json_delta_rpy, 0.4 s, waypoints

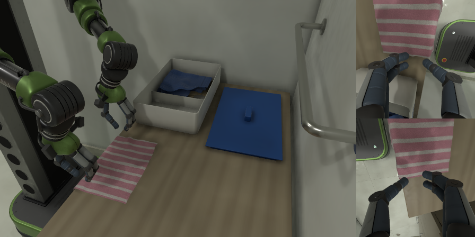R 387 -267 61, 21 11 -97, 98 3 22, 29, tips 0 -24 145, 12 22 146, -12 23 146. L 378 -48 60, 20 -6 -98, -98 -2 -20, 28, tips 0 23 145, 12 -22 146, -12 -22 147. Base. Camera 785 -626 574, -28 76 -58, 94 34 -1

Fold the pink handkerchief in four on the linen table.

{"right": {"position": {"x": 8.5, "y": 11.1, "z": -8.8}, "rotation": {"roll": -4.2, "pitch": 4.4, "yaw": -1.3}, "thumb": {"thumb_x": 0.0, "thumb_y": 0.1, "thumb_z": 0.0}, "index": {"index_x": 0.0, "index_y": -0.1, "index_z": 0.1}, "middle": {"middle_x": 0.0, "middle_y": 0.8, "middle_z": 0.0}}, "left": {"position": {"x": 14.2, "y": -10.6, "z": -7.6}, "rotation": {"roll": 0.1, "pitch": 3.4, "yaw": 0.0}, "grip": 0.23, "thumb": {"thumb_x": 0.0, "thumb_y": 0.6, "thumb_z": -0.1}, "index": {"index_x": 0.0, "index_y": -0.2, "index_z": 0.1}, "middle": {"middle_x": 0.0, "middle_y": -0.1, "middle_z": 0.0}}, "base": {"forward": 0.0, "left": -0.1, "turn_left": 0.0}}
